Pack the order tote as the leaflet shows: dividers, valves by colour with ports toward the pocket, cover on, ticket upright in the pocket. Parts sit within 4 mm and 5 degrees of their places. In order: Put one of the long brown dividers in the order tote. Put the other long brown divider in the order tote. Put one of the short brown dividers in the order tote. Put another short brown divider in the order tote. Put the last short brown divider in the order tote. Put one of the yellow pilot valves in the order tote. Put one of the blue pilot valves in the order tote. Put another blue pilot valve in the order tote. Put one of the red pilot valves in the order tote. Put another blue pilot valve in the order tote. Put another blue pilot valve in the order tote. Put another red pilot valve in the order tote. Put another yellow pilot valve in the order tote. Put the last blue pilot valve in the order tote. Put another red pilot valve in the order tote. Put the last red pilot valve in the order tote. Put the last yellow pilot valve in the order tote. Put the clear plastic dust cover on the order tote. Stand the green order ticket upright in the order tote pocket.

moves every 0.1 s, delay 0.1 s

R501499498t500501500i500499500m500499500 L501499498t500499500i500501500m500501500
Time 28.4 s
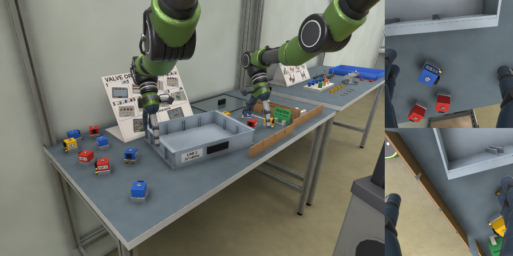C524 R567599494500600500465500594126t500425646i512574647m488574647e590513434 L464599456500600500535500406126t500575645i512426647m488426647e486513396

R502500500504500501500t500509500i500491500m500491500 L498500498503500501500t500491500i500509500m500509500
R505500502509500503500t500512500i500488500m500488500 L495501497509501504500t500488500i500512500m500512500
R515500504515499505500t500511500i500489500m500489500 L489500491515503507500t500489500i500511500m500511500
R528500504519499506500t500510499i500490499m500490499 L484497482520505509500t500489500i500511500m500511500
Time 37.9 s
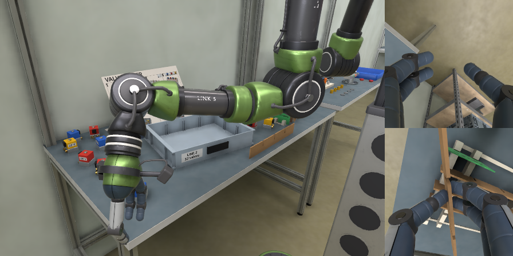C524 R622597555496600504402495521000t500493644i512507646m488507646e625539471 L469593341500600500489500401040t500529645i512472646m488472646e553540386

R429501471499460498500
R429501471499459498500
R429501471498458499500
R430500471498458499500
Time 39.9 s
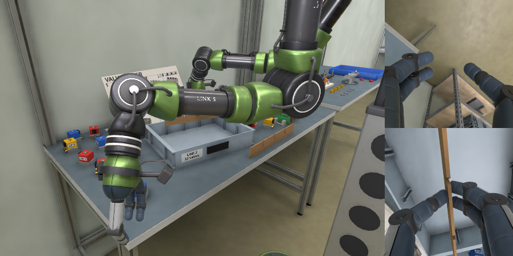C524 R502598508506599491545489411000t500493644i512507646m488507646e587530472 L469593341500600500489500401040t500529645i512472646m488472646e553540386

R485499494
hold
hold
hold
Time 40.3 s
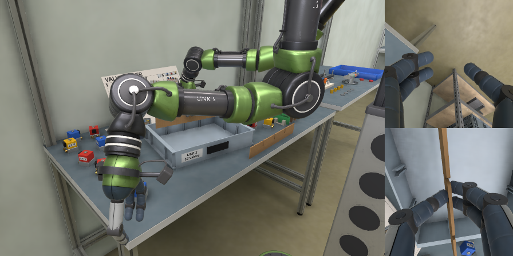C524 R496598506506599491551489414000t500493644i512507646m488507646e584528472 L469593341500600500489500401040t500529645i512472646m488472646e554540386

hold
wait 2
R502499501
hold
Ri500478488m500479489
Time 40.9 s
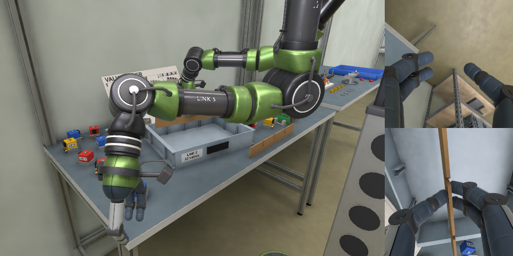C524 R496598506506599490550489414000t500493644i512507646m488507646e584528472 L469593341500600500489500401040t500529645i512472646m488472646e553540386

hold
hold
R501502500499499499500
R500504499497498499500
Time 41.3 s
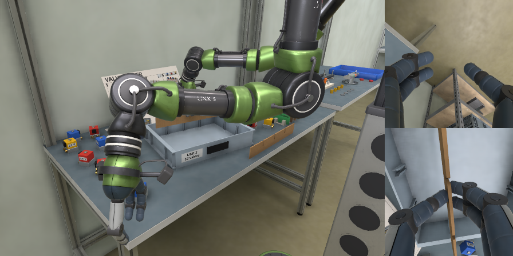C524 R496598506506599490551489414000t500493644i512507646m488507646e584528473 L469593341500600500489500401040t500529645i512472646m488472646e553540386

R500506499
R500507500
R502507501499500500500
R503505501
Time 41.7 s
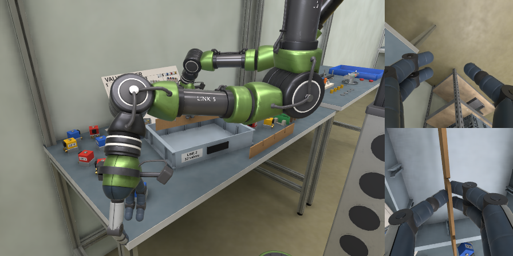C524 R496601506507599488552486416000t500493644i512507646m488507646e583527473 L469593341500600500489500401040t500529645i512472646m488472646e553540386

R503504501
R502506500
R501510500501500499500
R500513500
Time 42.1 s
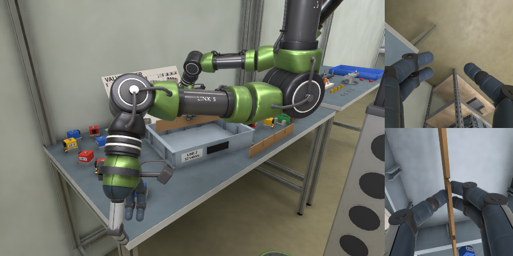C524 R496603506507599487551486415000t500493644i512507646m488507646e582527474 L469593341500600500489500401040t500529645i512472646m488472646e553540386

R501518499501500499500
R502521500
R502524500
R503525501
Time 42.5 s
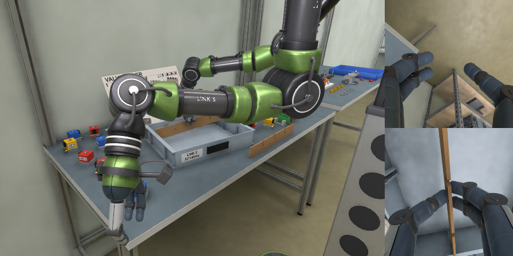C524 R495610506509599488551486415000t500493644i512507646m488507646e579525474 L469593341500600500489500401040t500529645i512472646m488472646e553540386

R502522501
R501518501
R502514500
R503510500
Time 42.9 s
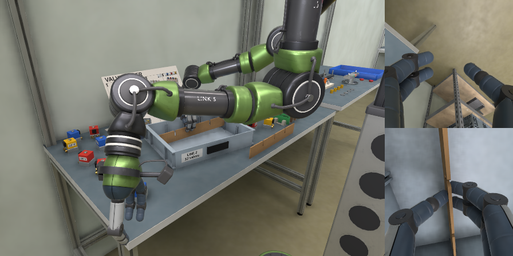C524 R496618506508599488551486415000t500493644i512507646m488507646e575522476 L469593341500600500489500401040t500529645i512472646m488472646e554540386

R502504500500500500500
hold
hold
hold
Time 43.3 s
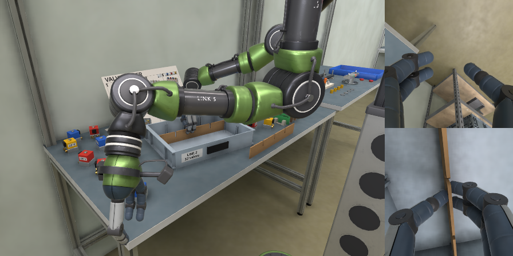C524 R496619506509599488551486415000t500493644i512507646m488507646e574521476 L469593341500600500489500401040t500529645i512472646m488472646e554540386

Rt500517491i500483491m500484492
R501499500t500506498i500494498m500494498
R502498500t500499500i500501500m500501500
R502496500t500498500i500502500m500502500
R502486500t500497500i500503500m500503500
R505475499t500496500i500504500m500504500
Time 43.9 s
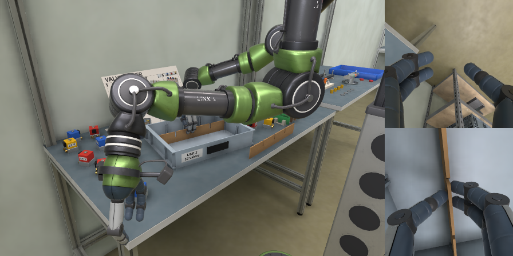C524 R496617506509599488551485415003t500490645i512510647m488510647e575522476 L469593341500600500489500401040t500529645i512472646m488472646e553540386

R520467497500499500500t500492500i500507500m500507500
R537466494500497501500t500494500
R556475492500496501500
R567486490500495501500
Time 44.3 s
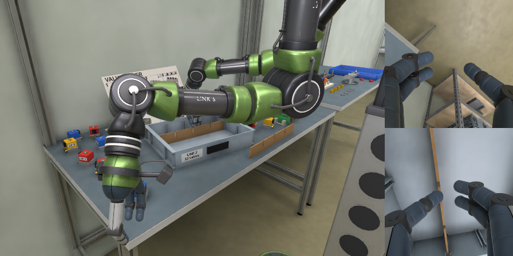C524 R505607505508599489553486417016t500483645i512516647m488516647e592532471 L469593341500600500489500401040t500529645i512472646m488472646e554540386

R573495489500495500500t500499501
R574499489500495500500
R574500488500495500500
R575500488501494500500
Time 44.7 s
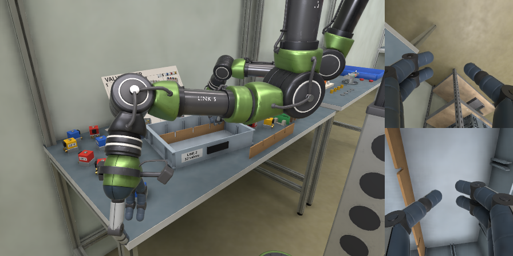C524 R530605501508599490558487420018t500482646i512517647m488517647e617539464 L469593341500600500489500401040t500529645i512472646m488472646e553540386

R575500488501494500500
R575500488501494500500
R574500489500495501500
R574500488500495501500
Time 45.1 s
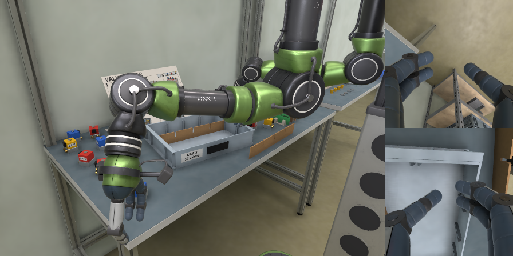C524 R555605496507599491564489424018t500482646i512517647m488517647e641539454 L469593341500600500489500401040t500529645i512472646m488472646e553540386

R570499489500495500500
R565499490501496500500
R553499491500497500500
R541500493500498500500
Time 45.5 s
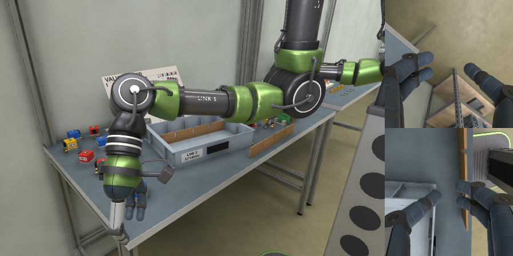C524 R578605493507599492568489427018t500482646i512517647m488517647e659533442 L469593341500600500489500401040t500529645i512472646m488472646e553540386

R525500496
hold
hold
hold
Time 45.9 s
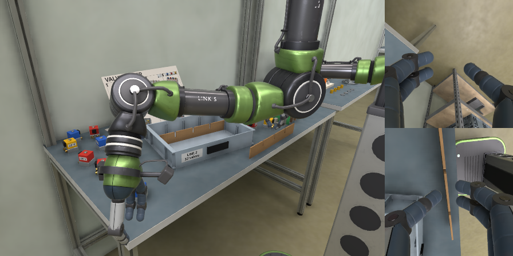C524 R584605492507599492568489428018t500482646i512517647m488517647e663531437 L469593341500600500489500401040t500529645i512472646m488472646e553540386

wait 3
R500500500
hold
hold
R500506499
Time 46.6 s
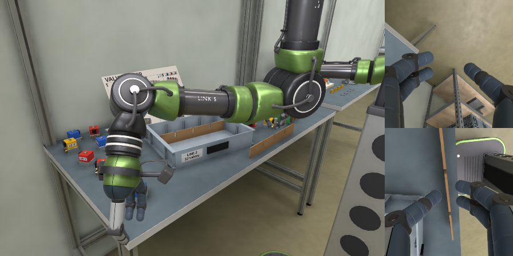C524 R584605492507599492568489428018t500482646i512517647m488517647e662531437 L469593341500600500489500401040t500529645i512472646m488472646e553540386

R500512498501500500500
R500519498
R500522499
R500525500
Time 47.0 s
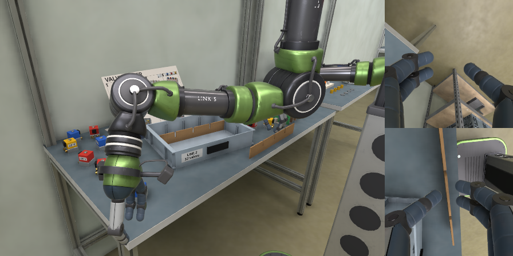C524 R584611491508599493568489428018t500482646i512517647m488517647e662531439 L469593341500600500489500401040t500529645i512472646m488472646e553540386

R501525500
R501520500
R501514500
R500508500500500501500
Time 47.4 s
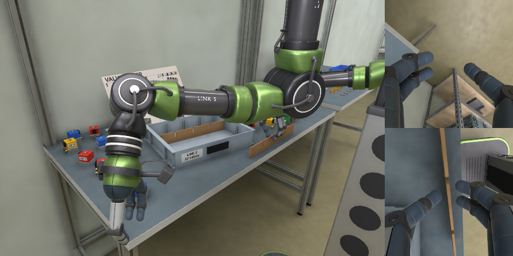C524 R584618491508599493568489428018t500482646i512517647m488517647e660532440 L469593341500600500489500401040t500529645i512472646m488472646e553540386

hold
R501501500
hold
hold
hold
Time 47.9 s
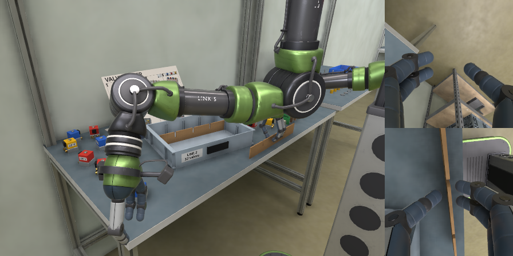C524 R584619491507599493568490428018t500482646i512517647m488517647e660532439 L469593341500600500489500401040t500529645i512472646m488472646e553540386

Rt500506500i500495500m500495500
hold
Rt500506500i500495500m500495500
Rt500506500i500495500m500495500
Rt500506500i500495500m500495500
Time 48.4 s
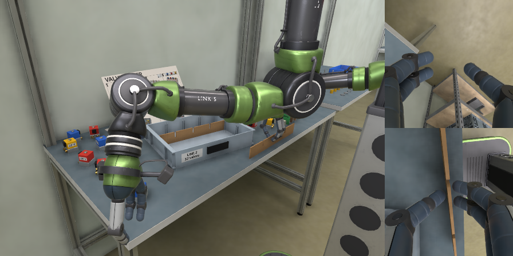C524 R584619491507599493568490428007t500488646i512512647m488512647e660532439 L469593341500600500489500401040t500529645i512472646m488472646e553540386

Rt500506500i500495500m500495500
Rt500502500i500494500m500494500
Rt500507497i500495498m500495498
Rt500517491i500488494m500488494
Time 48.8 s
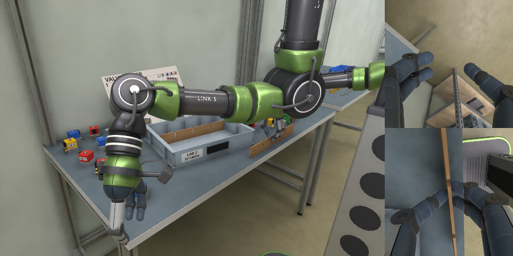C524 R584619491507599493568490428001t500491647i512509648m488509648e660532439 L469593341500600500489500401040t500529645i512472646m488472646e553540386

Rt500526483i500482489m500482489
R500493500t500527483i500480489m500480489
R500482500i500479489m500479489
R497467498t500525485
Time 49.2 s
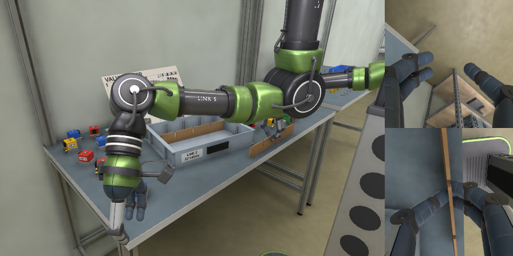C524 R584618491507599493568490428000t500494645i512508646m488508646e661532439 L469593341500600500489500401040t500529645i512472646m488472646e553540386

R491453495500501500500
R478453489500502500500
R461465481500504500500
R446481476500505500500
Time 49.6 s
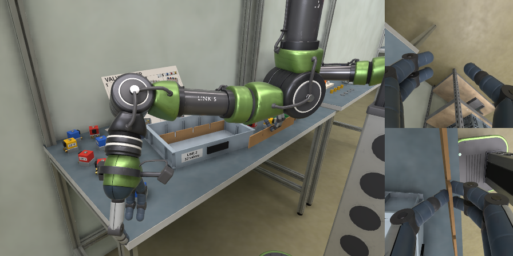C524 R579604489507600493567490427000t500494645i512508646m488508646e663532444 L469593341500600500489500401040t500529645i512472646m488472646e553540386

R437491476499506500500
R433496478499506500500
R432497483499506500500
R431497488500506500500
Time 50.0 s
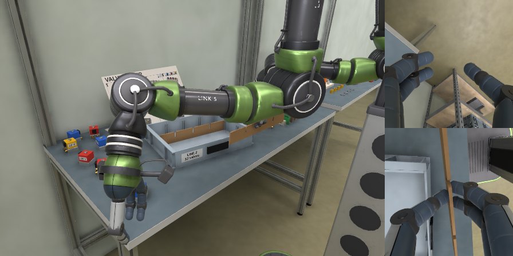C524 R558600481506599492562490422000t500494645i512508646m488508646e647538456 L469593341500600500489500401040t500529645i512472646m488472646e553540386

R432496494500506500500
R432496501500506500500
R432496508499506500500
R434496513499506500500
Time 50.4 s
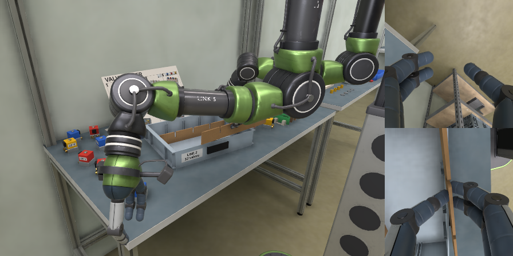C524 R533600480506599492557490418000t500494645i512508646m488508646e623540460 L469593341500600500489500401040t500529645i512472646m488472646e553540386

R438496516500505500500
R448497515500504501500
R460497513500503501500
R474498509
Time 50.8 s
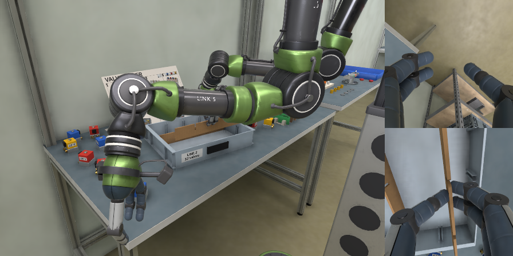C524 R512599485506599491552489415000t500494645i512508646m488508646e602536463 L469593341500600500489500401040t500529645i512472646m488472646e553540386

R487498505
hold
hold
hold
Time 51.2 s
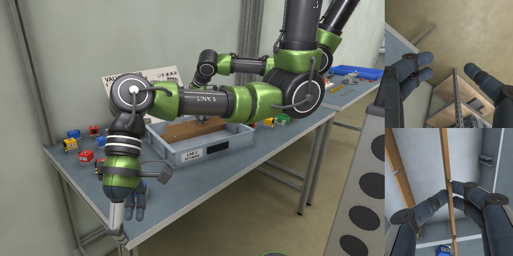C524 R507599487506599490551489415000t500494645i512508646m488508646e598535464 L469593341500600500489500401040t500529645i512472646m488472646e553540386

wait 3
R502499500
hold
Rt500524486i500478489m500478489
hold
hold
R501501499500500499500
R501503499500500497500
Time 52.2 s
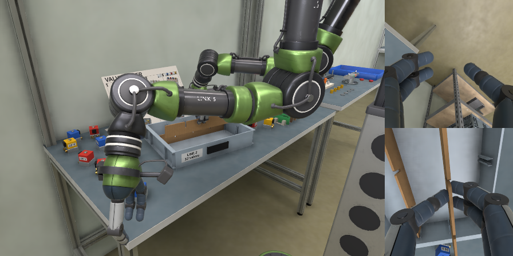C524 R507598487506599490551489415000t500494645i512508646m488508646e599535464 L469593341500600500489500401040t500529645i512472646m488472646e553540386

R501505500
R501507500
R500507500
R500505499
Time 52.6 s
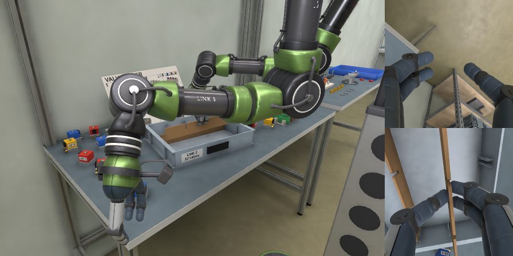C524 R507601487508599490550488415000t500494645i512508646m488508646e597535464 L469593341500600500489500401040t500529645i512472646m488472646e553540386

R500504499
R501505499
R502509500500500501500
R503513501500500502500
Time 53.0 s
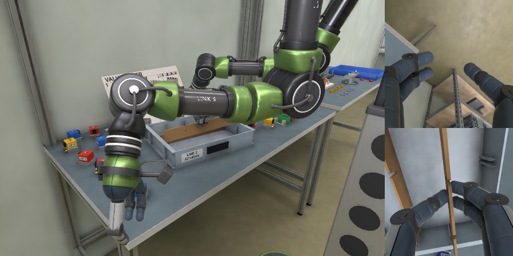C524 R507603487508599490550488415000t500494645i512508646m488508646e596534464 L469593341500600500489500401040t500529645i512472646m488472646e553540386

R503518501
R502521501
R501523501
R501524500
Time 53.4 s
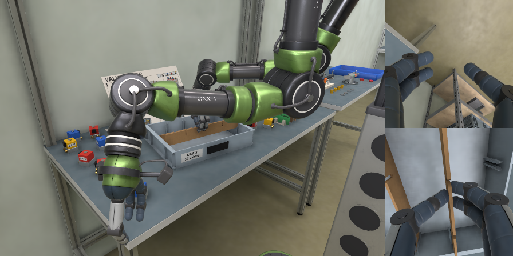C524 R507609487507599490551488415000t500494645i512508646m488508646e596534465 L469593341500600500489500401040t500529645i512472646m488472646e553540386

R501522500
R502518500
R501512500
R501508500
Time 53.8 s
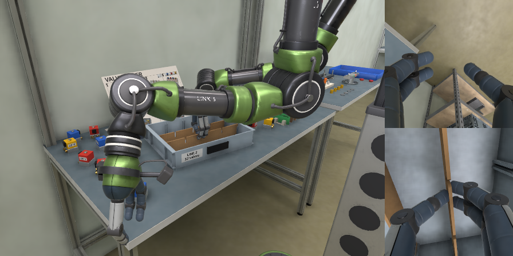C524 R507617487507599490551488415000t500494645i512508646m488508646e594533465 L469593341500600500489500401040t500529645i512472646m488472646e553540386

R501505500
hold
hold
R502500500
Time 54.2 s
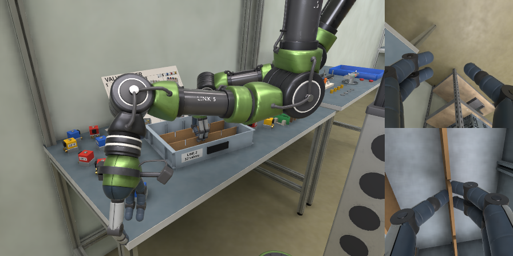C524 R507618487507599490551488415000t500494645i512508646m488508646e594533465 L469593341500600500489500401040t500529645i512472646m488472646e553540386

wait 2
R502499500499500500500t500512494i500488495m500488495
Rt500499500i500499500m500499500
R501498500t500499500i500501500m500501500
R501496500t500498500i500503500m500503500
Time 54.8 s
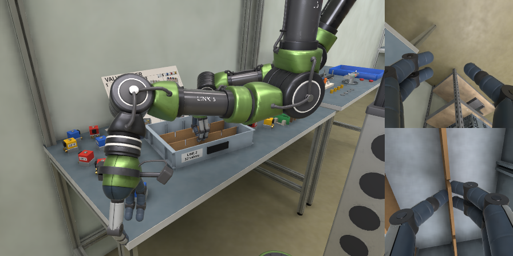C524 R507618487507599490551488415001t500491645i512509647m488509647e594533465 L469593341500600500489500401040t500529645i512472646m488472646e553540386

R501485501501502500500t500498500i500504500m500504500
R502473505501506500500t500492500i500508500m500508500
R507466522502518499500t500491500
R513467541503531497500t500493500i500504500m500504500
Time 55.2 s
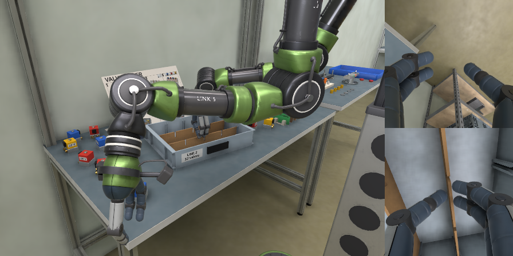C524 R508611489506599490544488411013t500485645i512516647m488516647e595534465 L469593341500600500489500401040t500529645i512472646m488472646e553540386

R519477559504543496500
R524488568505551495500
R529496570506556495500
R532499568506558495500
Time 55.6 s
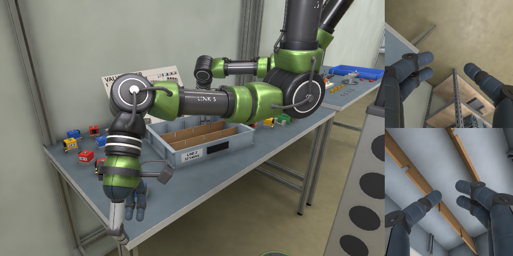C524 R515605510506599491489492401018t500482645i512517647m488517647e591532472 L469593341500600500489500401040t500529645i512472646m488472646e553540386

R534499564507559495500
R536499560507559495500
R538499557507559495500
R540499554506559496500
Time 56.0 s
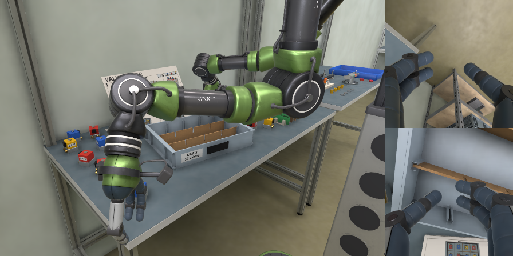C524 R527606531506600494428500431018t500482645i512517647m488517647e584526483 L469593341500600500489500401040t500529645i512472646m488472646e553540386

R541499551506559497500
R542499549506559498500
R543499548507559499500
R543499547508559500500
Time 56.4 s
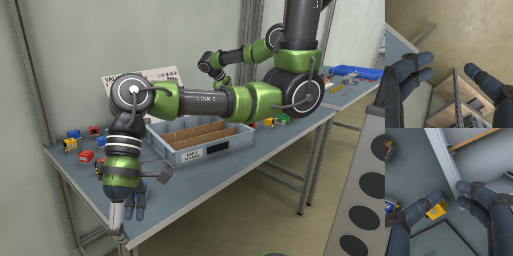C524 R541606549505600498400505495018t500482645i512517647m488517647e582519498 L469593341500600500489500401040t500529645i512472646m488472646e553540386

R543499547508559503500
R543499547509559504500
R546499545508559505500
R549499542508559505500
